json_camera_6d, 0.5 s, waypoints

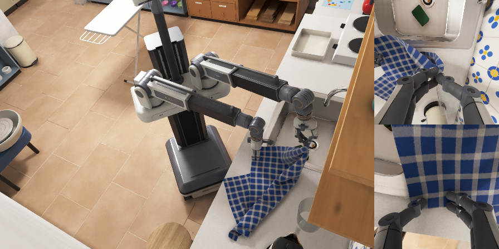R 377 154 1596, 17 61 77, -22 79 -57, 35, tips 0 -27 146, 12 25 147, -12 26 146. L 536 71 1321, 31 71 63, 82 15 -56, 0, tips 0 7 145, 12 -4 146, -12 -4 147. Camera 2336, -17 -60 -78
{"right": {"position": [0.377, 0.154, 1.596], "rotation": [0.961, 0.070, -0.269, -0.218, 0.790, -0.573], "gripper": 0.035, "thumb": [0.000, -0.027, 0.146], "index": [0.012, 0.025, 0.147], "middle": [-0.012, 0.026, 0.146]}, "left": {"position": [0.536, 0.071, 1.321], "rotation": [0.491, -0.690, 0.532, 0.815, 0.148, -0.560], "gripper": 0.000, "thumb": [0.000, 0.007, 0.145], "index": [0.012, -0.004, 0.146], "middle": [-0.012, -0.004, 0.147]}}

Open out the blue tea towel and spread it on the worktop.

{"right": {"position": [0.377, 0.155, 1.597], "rotation": [0.961, 0.071, -0.268, -0.218, 0.787, -0.576], "gripper": 0.018, "thumb": [0.000, -0.018, 0.145], "index": [0.012, 0.016, 0.147], "middle": [-0.012, 0.018, 0.146]}, "left": {"position": [0.537, 0.072, 1.321], "rotation": [0.491, -0.690, 0.532, 0.815, 0.149, -0.560], "gripper": 0.000, "thumb": [0.000, -0.021, 0.126], "index": [0.012, 0.019, 0.133], "middle": [-0.012, 0.021, 0.133]}}
